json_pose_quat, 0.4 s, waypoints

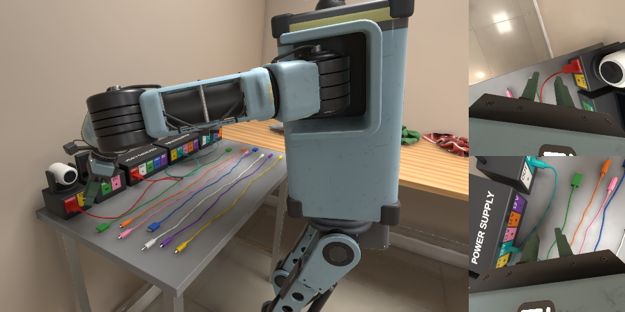R 478 -269 892, 16 -39 -91, -93 -37 -1, 32. L 574 277 896, 27 33 -91, 77 -64 0, 32. Base. Camera -19 771 1320, 31 -87 -39, -94 -35 4
{"right": {"position": [0.478, -0.269, 0.892], "rotation": [0.117, 0.807, -0.550, 0.181], "gripper": 0.032}, "left": {"position": [0.574, 0.277, 0.896], "rotation": [0.092, -0.884, -0.415, -0.196], "gripper": 0.032}, "base": [0.000, 0.000, 0.000]}

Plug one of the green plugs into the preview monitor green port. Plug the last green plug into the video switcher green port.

{"right": {"position": [0.436, -0.407, 0.872], "rotation": [0.156, 0.655, -0.725, 0.144]}, "left": {"position": [0.542, 0.272, 0.875], "rotation": [0.133, -0.754, -0.621, -0.168]}}
